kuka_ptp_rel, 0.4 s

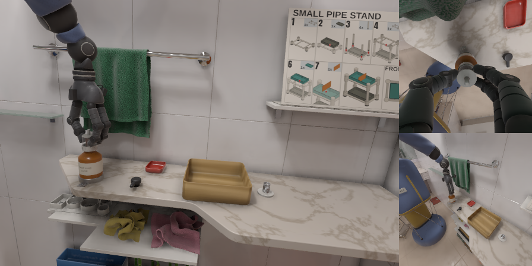R joints 148 -8 -118 117 -31 36 -110, 473 240 141, 0 0 -100, 86 -51 0, 30, tips 0 -26 176, 15 26 178, -15 26 178. Torso joints 447. Camera 702 -460 345, 17 95 -25, 98 -16 7

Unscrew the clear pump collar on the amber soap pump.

PTP_REL {A1 -0.03, A2 0.02, A3 0.03, A4 -0.01, A5 -0.06, A6 0.00, A7 -0.02}
GRIP(39.8)
SET_thumb({thumb_x 0.0, thumb_y -18.4, thumb_z 4.2})
SET_index({index_x 0.0, index_y 17.4, index_z 3.5})
SET_middle({middle_x 0.0, middle_y 16.9, middle_z 3.3})
